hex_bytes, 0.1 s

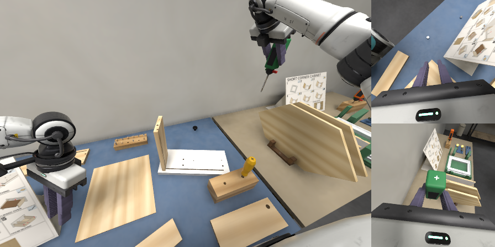R 377 125 571, 63 70 33, 46 0 -89, 42. L -347 411 102, -24 89 -39, -93 -9 35, 30. Base. Camera 567, 0 64 77, 100 0 0

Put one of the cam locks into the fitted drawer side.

800800800800800800C088A67EB9067FE88283CC3F800800800
